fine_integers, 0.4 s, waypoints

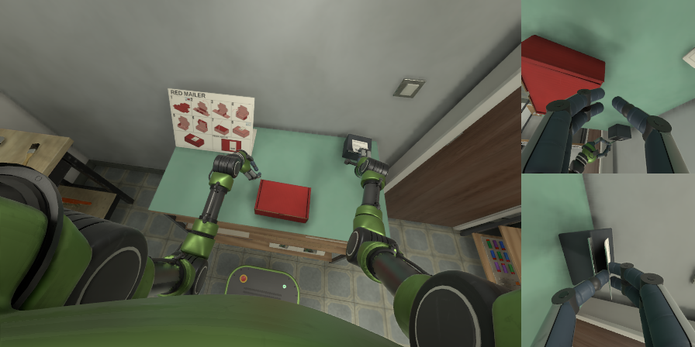R 745 -366 112, 93 -13 -36, 35 -5 93, 0, tips 0 -5 144, 12 7 146, -12 7 146. L 552 108 130, 17 -45 -88, 95 31 3, 10, tips 0 14 146, 12 -13 147, -12 -13 147. Base. Camera 100 10 935, 48 8 -87, 17 -99 0
74529,-36614,11162,15509,13534,9312,0,0,-504,14412,1152,698,14633,-1152,713,14629,55203,10843,13012,15967,21734,-3724,1016,0,1413,14568,1151,-1334,14652,-1152,-1293,14651,0,0,0

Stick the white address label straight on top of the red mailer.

71882,-35057,17882,16355,14286,8630,0,0,787,13721,1152,-527,14068,-1151,-373,14139,55224,10823,13053,15947,21724,-3707,1036,0,1460,14599,1152,-1291,14668,-1152,-1295,14658,27,4,2
